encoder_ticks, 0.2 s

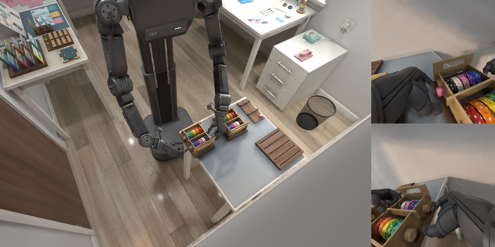R joints 16 12 -23 46 108 -46 -42, 479 -65 41, -16 86 -49, 98 18 0, 21, tips 12 16 104, 13 62 106, 6 36 62, -8 34 56, -18 33 50. L joints 3 17 -25 79 35 -27 27, 480 98 43, 6 -58 -81, -99 -11 0, 26, tips 13 -12 104, 13 -66 105, 6 -36 63, -8 -34 55, -18 -33 50. Torso joints 919. Base. Camera 903 -245 986, -49 22 -84, 39 92 1
2231,2188,1785,2570,3279,1529,1574,21,12,16,104,13,62,106,6,36,62,-8,34,56,-18,33,50,2080,2242,1763,2947,2449,1738,2352,26,13,-12,104,13,-66,105,6,-36,63,-8,-34,55,-18,-33,50,919,0,0,2048

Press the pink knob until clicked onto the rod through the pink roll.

2231,2188,1785,2570,3279,1529,1574,21,13,15,104,13,63,105,5,36,62,-8,34,56,-18,33,50,2079,2231,1766,2947,2433,1735,2357,26,13,-12,104,13,-66,105,5,-36,63,-9,-34,55,-17,-33,49,919,0,0,2048
